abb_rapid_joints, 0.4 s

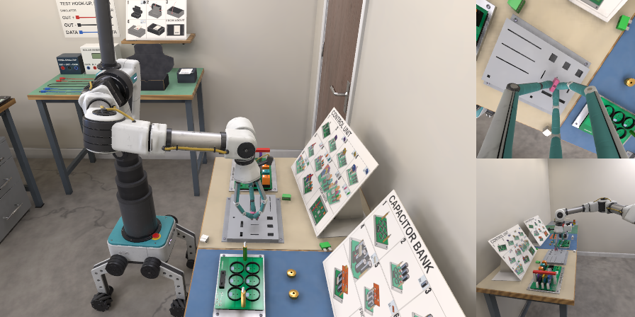R joints 117 66 -121 83 -82 74 -80, 593 -430 60, 13 1 -99, 6 -100 0, 3, tips 0 -13 199, 3 4 199, -5 4 199. Torso joints 288. Base. Camera 651 -1330 799, -10 86 -51, 99 10 -2
MoveAbsJ [116.9,66.3,-120.5,82.9,-81.5,73.6,-79.7], vmax, fine, tool0;
g_MoveTo 3.2;
Set_thumb [0.0,-13.0,199.3];
Set_index [3.3,3.6,199.3];
Set_middle [-4.9,3.7,198.6];
Set_torso [287.9];
Set_base [0.0,0.0,0.0];

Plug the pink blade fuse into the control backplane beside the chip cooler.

MoveAbsJ [120.1,58.6,-121.1,92.9,-83.2,74.8,-62.2], vmax, fine, tool0;
g_MoveTo 13.7;
Set_thumb [0.0,4.5,193.1];
Set_index [-16.4,-10.1,189.0];
Set_middle [13.9,-8.0,189.3];
Set_base [0.0,0.1,0.0];
